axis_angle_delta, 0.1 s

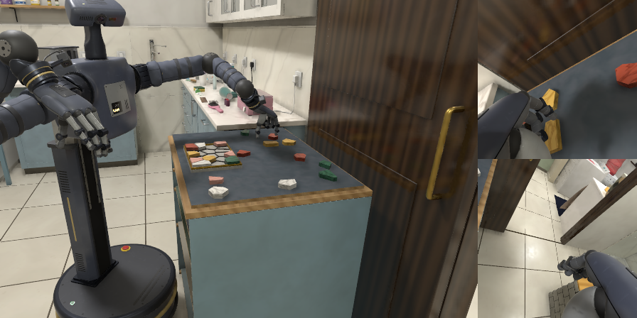R 367 -494 1099, 0 0 -100, 100 0 0, 96, tips 15 -12 123, 21 106 124, 4 106 125, -13 107 122, -28 104 102. L 625 280 924, 0 1 -100, -72 -69 0, 52, tips 15 -1 125, 15 -92 125, 7 -44 74, -10 -40 66, -22 -39 59. Base. Camera 869 -1061 1334, -25 90 -36, 96 27 1

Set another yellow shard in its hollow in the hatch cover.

right position: 0.0 0.0 0.0
left position: 2.8 4.4 -0.2; rotation: 0.08 -0.34 0.94 1.4; gripper: 5.2; thumb: 0.0 0.1 0.0; index: 0.0 0.0 0.0; middle: 0.0 0.0 -0.1; ring: 0.0 0.0 0.0; little: 0.0 0.0 0.0
base: 0.0 0.0 0.0
